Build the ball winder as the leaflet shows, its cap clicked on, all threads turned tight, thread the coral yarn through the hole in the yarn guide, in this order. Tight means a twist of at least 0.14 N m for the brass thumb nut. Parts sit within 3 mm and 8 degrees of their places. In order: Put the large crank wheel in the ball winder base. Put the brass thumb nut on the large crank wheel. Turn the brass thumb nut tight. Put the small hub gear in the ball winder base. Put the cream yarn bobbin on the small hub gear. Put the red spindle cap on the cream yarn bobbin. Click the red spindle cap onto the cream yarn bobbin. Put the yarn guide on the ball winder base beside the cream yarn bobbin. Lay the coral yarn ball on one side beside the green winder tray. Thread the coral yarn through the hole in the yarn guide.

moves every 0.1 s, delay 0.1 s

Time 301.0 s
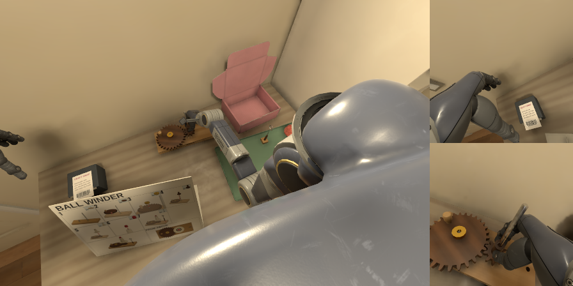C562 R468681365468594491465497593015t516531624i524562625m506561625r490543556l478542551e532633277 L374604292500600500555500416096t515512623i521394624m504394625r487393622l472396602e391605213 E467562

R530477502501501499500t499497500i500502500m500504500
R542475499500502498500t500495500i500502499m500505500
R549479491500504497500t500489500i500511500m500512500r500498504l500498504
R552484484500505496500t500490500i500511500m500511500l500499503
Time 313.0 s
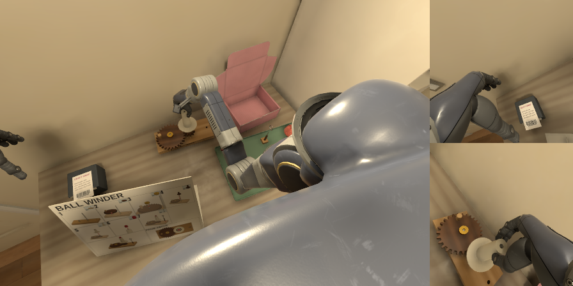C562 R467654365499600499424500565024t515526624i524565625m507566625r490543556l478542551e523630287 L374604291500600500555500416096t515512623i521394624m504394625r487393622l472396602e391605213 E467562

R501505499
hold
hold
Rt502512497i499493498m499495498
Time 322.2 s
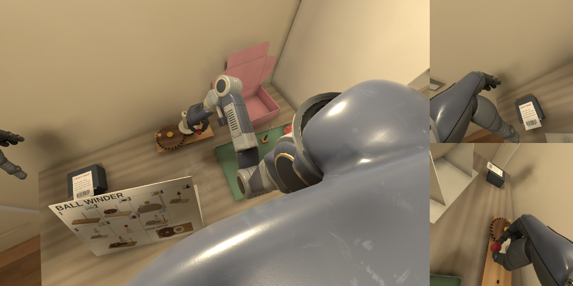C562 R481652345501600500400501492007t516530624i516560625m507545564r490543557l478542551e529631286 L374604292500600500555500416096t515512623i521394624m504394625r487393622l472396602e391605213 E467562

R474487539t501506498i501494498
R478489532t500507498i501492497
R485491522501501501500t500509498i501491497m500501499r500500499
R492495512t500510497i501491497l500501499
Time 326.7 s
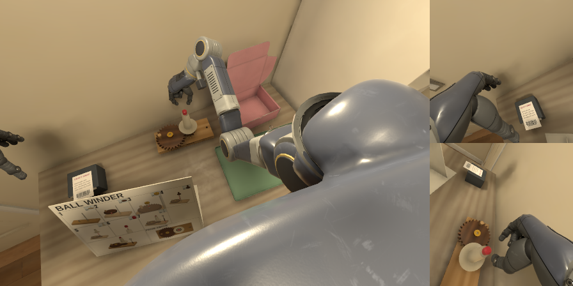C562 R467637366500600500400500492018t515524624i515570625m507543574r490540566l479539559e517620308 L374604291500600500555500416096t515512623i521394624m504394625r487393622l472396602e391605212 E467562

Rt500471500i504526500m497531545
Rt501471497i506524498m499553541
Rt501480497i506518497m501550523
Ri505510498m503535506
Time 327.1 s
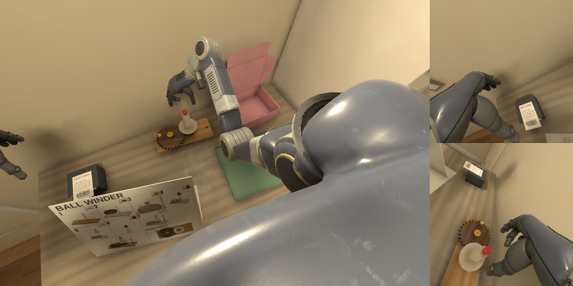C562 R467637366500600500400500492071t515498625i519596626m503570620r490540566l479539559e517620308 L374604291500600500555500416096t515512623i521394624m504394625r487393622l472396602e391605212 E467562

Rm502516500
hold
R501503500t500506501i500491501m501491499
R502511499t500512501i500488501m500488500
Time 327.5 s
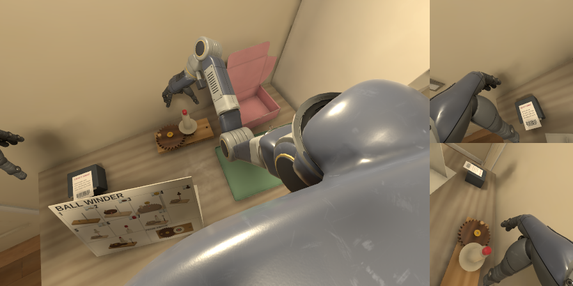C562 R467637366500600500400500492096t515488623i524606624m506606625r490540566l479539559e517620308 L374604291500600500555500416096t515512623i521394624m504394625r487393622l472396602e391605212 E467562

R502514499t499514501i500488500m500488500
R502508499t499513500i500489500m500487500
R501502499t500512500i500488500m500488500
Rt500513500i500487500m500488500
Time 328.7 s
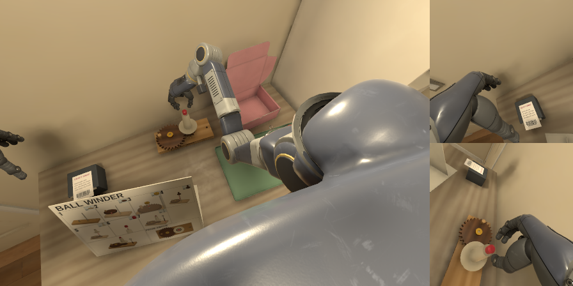C562 R467642366500600500400500492029t515524624i524568625m506568625r490540566l479539559e518621307 L374604291500600500555500416096t515512623i521394624m504394625r487393622l472396602e391605212 E467562

R502514499t500501500
R501512499
R501509499i500501500
R501509499
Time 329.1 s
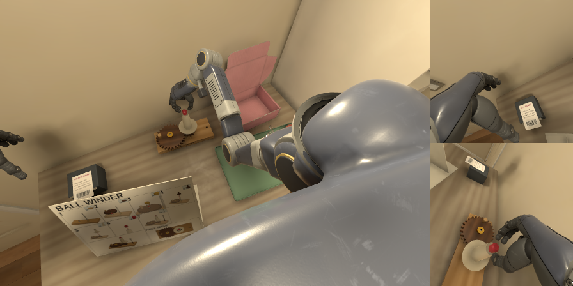C562 R467647366500600500400500493027t515526624i524567625m506568625r490540566l479539559e519622305 L374604291500600500555500416096t515512623i521394624m504394625r487393622l472396602e391605212 E467562

R501507499
R501503500
hold
hold
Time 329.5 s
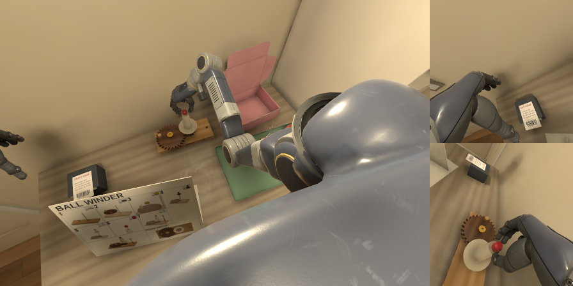C562 R467650366500600500400500493027t515526624i524568625m506568625r490540566l479539559e520622304 L374604291500600500555500416096t515512623i521394624m504394625r487393622l472396602e391605212 E467562

Rt500502500i500498500m500498500
R501499499t500505500i500495500m500495500
hold
Rt500504500i500495500m500495500
Rt500504500i500495500m500495500
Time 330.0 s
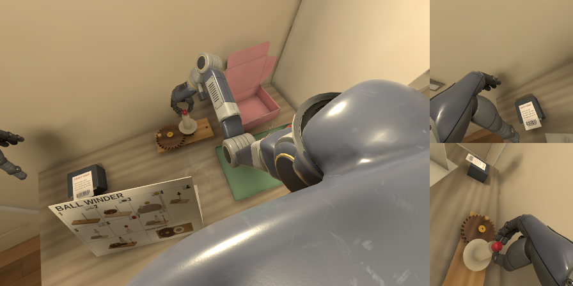C562 R467650366500600500400500493019t515530624i524564625m506564625r490540566l479539559e520622304 L374604291500600500555500416096t515512623i521394624m504394625r487393622l472396602e391605212 E467562

Rt500504500i500495500m500495500
Rt500499500i500500499m500495500
Rt500501500i499498500m500499500
Rt501507498i499495499m500498499r500501499
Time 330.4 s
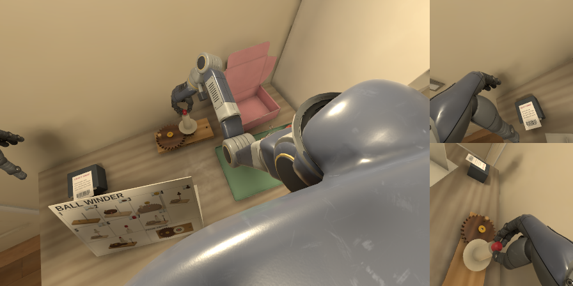C562 R467650366500600500400500493014t515531625i524562626m506559626r490540566l479539559e520622305 L374604291500600500555500416096t515512623i521394624m504394625r487393622l472396602e391605213 E467562

Rt501512497i499493499m500497498r500500497l500500497
Ri499493498m500496498
Rt501511497i499493498m500495498r500500497l501500497
Ri499492498r500500497l501501498
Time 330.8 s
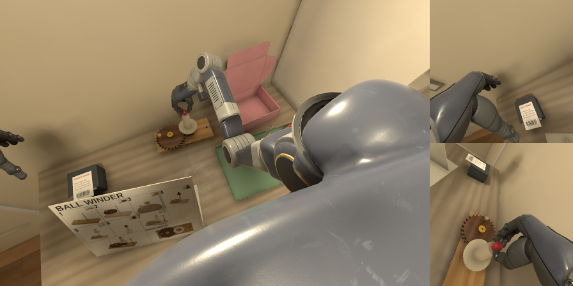C562 R467650366500600500400500493012t515533624i524561626m506558625r490540564l479539557e520622304 L374604291500600500555500416096t515512623i521394624m504394625r487393622l472396602e391605212 E467562

Rt501511497r500500497l501501498
Rr500500497l500500498
Rt501513496i498492497r500500497l500500498
Rt502520493i497489496m499492496r500501498l500500498
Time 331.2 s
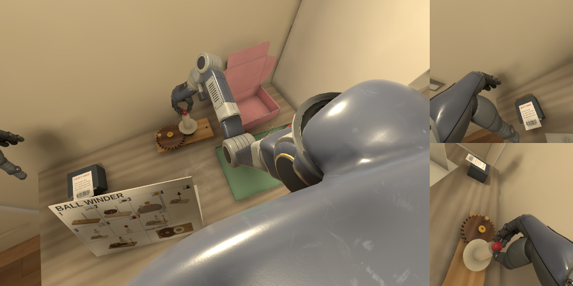C562 R467650366500600500400500493012t515532624i525561626m507558625r490540560l479540555e520622304 L374604291500600500555500416096t515512623i521394624m504394625r487393622l472396602e391605212 E467562

Rt503525490i497486494m499489494r500501498l500501498
hold
Rt503525490i498485494m499489495r499501498l500501499
R501502499t503523491i497486495m499490496l500501499
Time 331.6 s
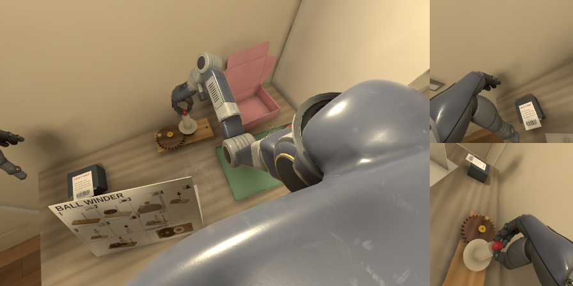C562 R467650366500600500400500493010t515534624i524561626m506557625r491541558l479541552e520622304 L374604291500600500555500416096t515512623i521394624m504394625r487393622l472396602e391605212 E467562

R501505499r500501499
R501508499t504525491i496485495m500491496r500502499
R501510499t504528489i497483494m500489495
R501513499t505531486i497481492m500488494
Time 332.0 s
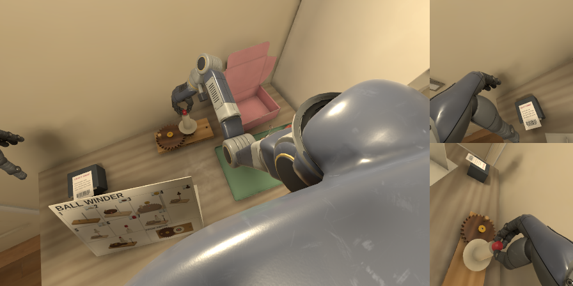C562 R467651366500600500400500492009t514534624i524561626m505556624r490542556l478542551e520623305 L374604292500600500555500416096t515512623i521394624m504394625r487393622l472396602e391605213 E467562

R502515499t505532485i497480492
R502512498i496482493m499490495
Rt507530486
hold
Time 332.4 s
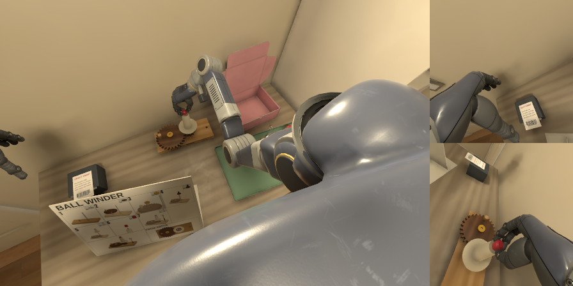C562 R466652367499600500400499493004t511536623i526560625m506551622r490543556l478542551e520623305 L374604292500600500555500416096t515512623i521394624m504394625r487393622l472396602e391605213 E467562

R502512498
hold
hold
R503514499
R503516499
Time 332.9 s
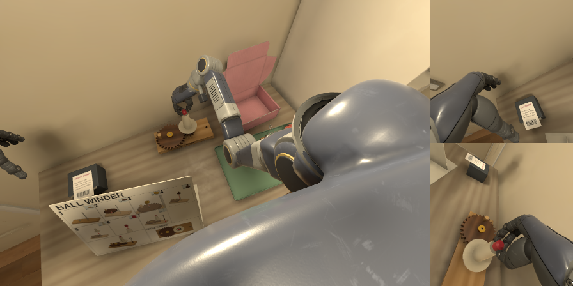C562 R466652367499600500400499493003t510537623i525560625m504550622r490543556l478542551e520623305 L374604292500600500555500416096t515512623i521394624m504394625r487393622l472396602e391605214 E467562

R503517498
hold
hold
R503509498
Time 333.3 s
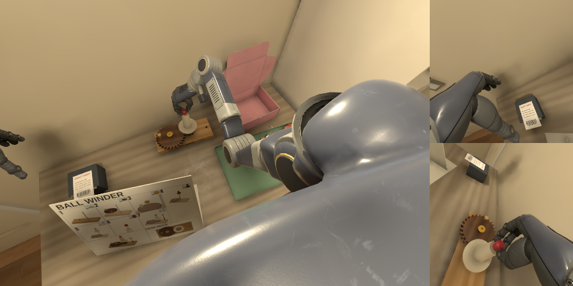C562 R466652367498600500400498493003t509537623i525560625m504550622r490543556l478542551e519623306 L374604292500600500555500416096t515512623i521394624m504394625r487393622l472396602e391605214 E467562

R503502498e496500498
R502498499
R502496498
Rt508527488i495480492m501493496
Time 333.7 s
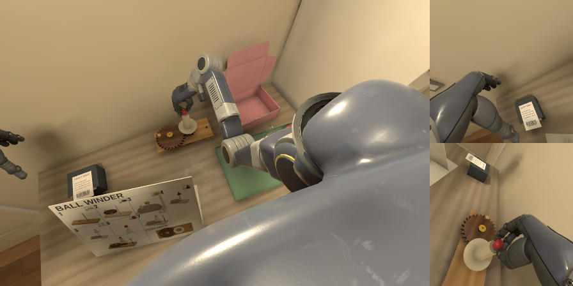C562 R467651366500600499400500493001t510539622i525562626m504549622r490543556l478542551e519622304 L374604292500600500555500416096t515512623i521394624m504394625r487393622l472396602e391605212 E467562

Rt508523490m501497498
R500498498t507518493i496481493m501499499l500500499
Rt506521491i497478491m500499499
Rt505524489i497476491m500498499
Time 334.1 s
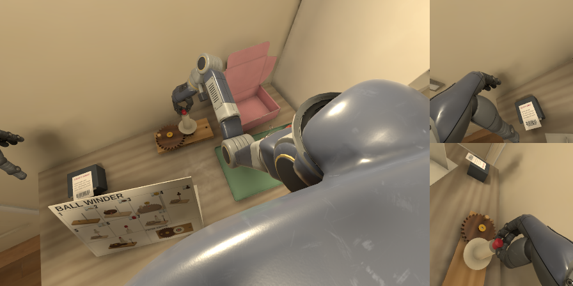C562 R467651366500600500400500493002t512539622i524564627m506548621r490543556l478542551e519622304 L374604291500600500555500416096t515512623i521394624m504394625r487393622l472396602e391605212 E467562

R500498497t505523490i496479492
R501493497t505518493i495483494m500499500
R502488498t506514495i494485495m500500499
R502486499t506511496i494485495m500501500
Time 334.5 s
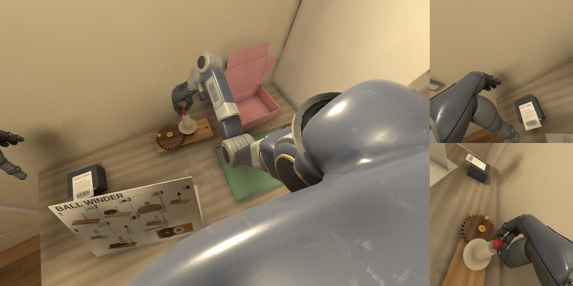C562 R467649366500600500400500492000t510541622i527562626m506548621r490543556l478542550e519622304 L374604291500600500555500416096t515512623i521394624m504394625r487393622l472396602e391605212 E467562

R502488499t505504499i495488496m500505502
R502493499t505503499i496488496
Rt504504499i497488496m501506503
Rt502505499
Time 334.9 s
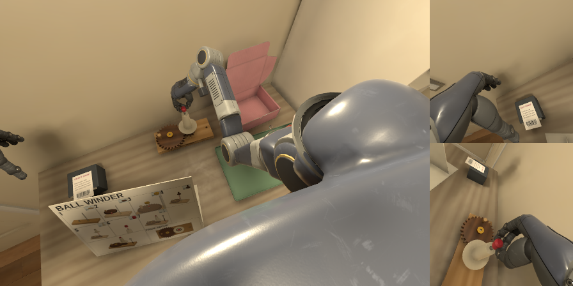C562 R468645366500600500400500493004t512538623i525563627m505549621r490543556l478542550e518622305 L374604291500600500555500416096t515512623i521394624m504394625r487393622l472396602e391605212 E467562

Ri497488496
R501500500
R501502501
R501504501t501506498i498489497
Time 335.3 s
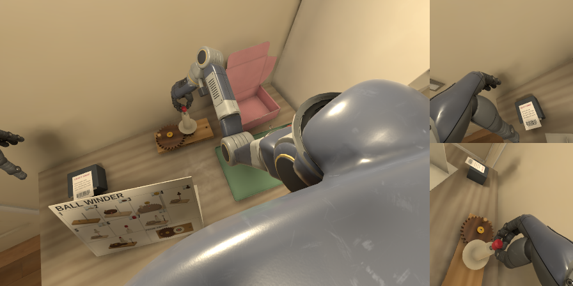C562 R468645366500600500400500492006t512536624i525562626m506551622r490543556l478542550e518621305 L374604291500600500555500416096t515512623i521394624m504394625r487393622l472396602e391605212 E467562

R501505501
R501505501i498490497
R501505501
R501505500
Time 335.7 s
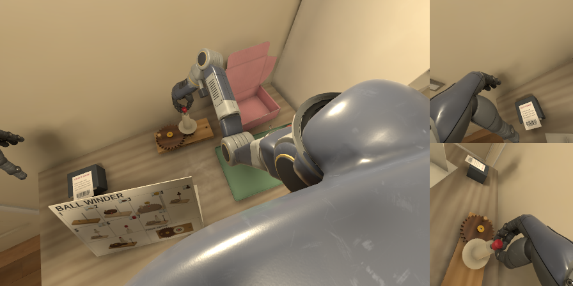C562 R468647367500600500400500493006t512536623i525562626m506552622r490543556l478542550e518622305 L374604291500600500555500416096t515512623i521394624m504394625r487393622l472396602e391605212 E467562

R501505499
R501504499
R501504499
R501506499
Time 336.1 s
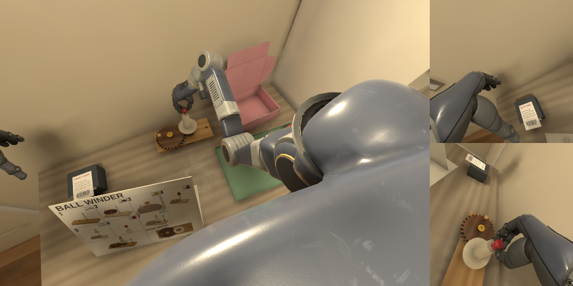C562 R468649367500600500400500492006t511536623i525562626m506552622r490543556l478542550e519622305 L374604291500600500555500416096t515512623i521394624m504394625r487393622l472396602e391605213 E467562

R501499499t501508498i497490497m500502502
Rt502509498
R501500500t502509497m500502501
Rm500501500
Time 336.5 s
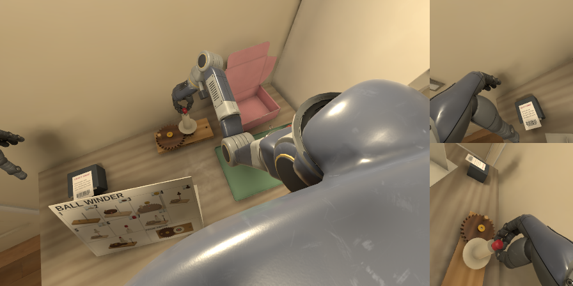C562 R468649367500600500400500492005t511537623i525562626m506552623r490543556l478542550e519622305 L374604292500600500555500416096t515512623i521394624m504394625r487393622l472396602e391605213 E467562

hold
hold
R501496499t501505499i498491497m500503502
R501491499
